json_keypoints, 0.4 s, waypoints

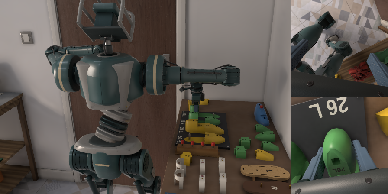R 357 -380 29, 0 -1 -100, 100 0 0, 49. L 250 120 202, 0 -1 -100, 70 -71 1, 110. Base. Camera -1173 -423 716, 91 20 -36, 20 -98 -4
{"right": {"points": [357.5, -379.1, 148.9, 322.7, -380.3, 29.0, 391.6, -380.2, 28.8]}, "left": {"points": [249.7, 120.9, 321.8, 296.0, 74.1, 202.3, 204.4, 166.3, 201.3]}, "base": [0.0, 0.0, 0.000]}

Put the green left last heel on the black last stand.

{"right": {"points": [357.3, -379.2, 145.9, 317.6, -380.2, 26.0, 396.4, -380.1, 25.8]}, "left": {"points": [249.6, 121.1, 321.8, 296.0, 74.2, 202.3, 204.4, 166.5, 201.3]}, "base": [0.2, 0.1, 0.000]}
